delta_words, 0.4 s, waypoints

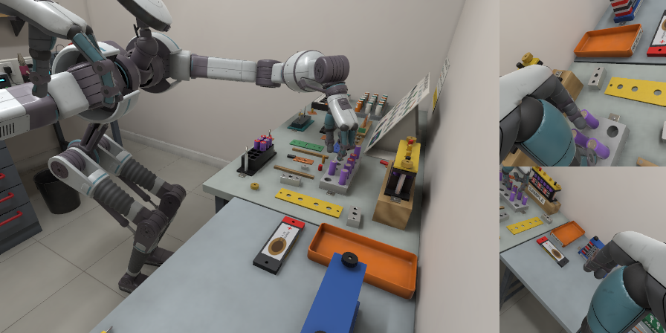R -299 136 498, 1 100 0, 98 -1 -19, 119, tips 21 -14 152, 30 130 154, 6 130 155. L 275 387 799, 0 100 0, -35 0 94, 17, tips 21 -32 153, 23 -85 155, 8 -54 93. Base. Camera 1296, 1 49 87, 100 -2 0

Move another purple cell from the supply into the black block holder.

R right 0t500500500i500500500 L down 32 tipaway 0 close 1t500500500i500500500m500500500 B500500500
